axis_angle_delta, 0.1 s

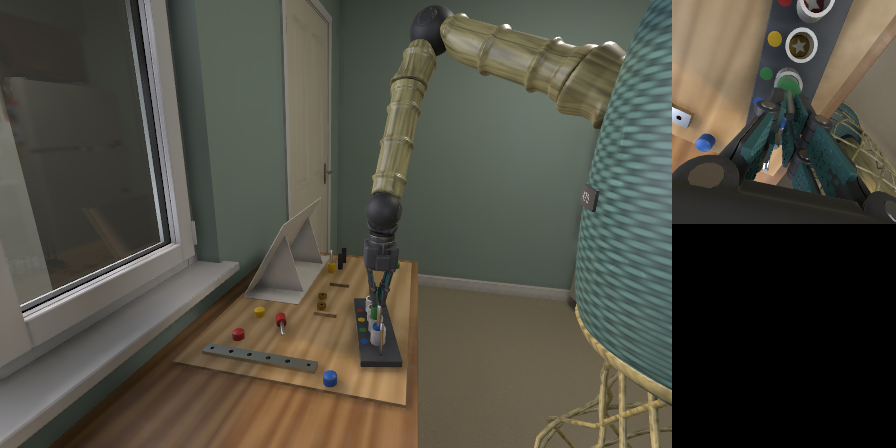R 546 -211 140, 1 0 -100, -91 -41 -1, 9. Base. Camera 332 539 563, 39 -88 -28, -91 -41 1

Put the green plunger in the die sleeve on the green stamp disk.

position: 0.0 0.0 -0.4; rotation: -0.26 -0.89 0.37 0.1; gripper: 0.0
